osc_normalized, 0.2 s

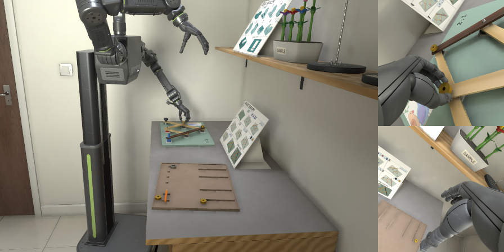R 453 -305 582, 0 0 -100, 100 0 0, 81, tips 13 -10 103, 18 89 104, 3 90 105, -11 90 102, -24 88 86. L 343 434 65, 1 -5 -100, -95 33 -3, 17, tips 12 -24 104, 20 -53 106, 5 -53 104, -9 -36 47, -19 -36 43. Base. Camera 552 -1537 657, -8 95 -30, 99 10 3

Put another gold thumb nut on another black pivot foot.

[0.003, 0.002, -0.001, 0.000, 0.000, 0.000, -1.00, 0.000, 0.000, 0.000, 0.000, 0.000, 0.000, 0.000, 0.000, 0.000, 0.000, 0.000, 0.000, 0.000, 0.000, 0.000, -0.002, 0.002, 0.003, -0.004, 0.001, -0.427, 0.95, 0.000, 0.000, 0.000, 0.000, 0.000, 0.000, 0.000, 0.000, 0.000, 0.000, 0.000, 0.000, 0.000, 0.000, 0.000, 0.000, 0.000, 0.000]
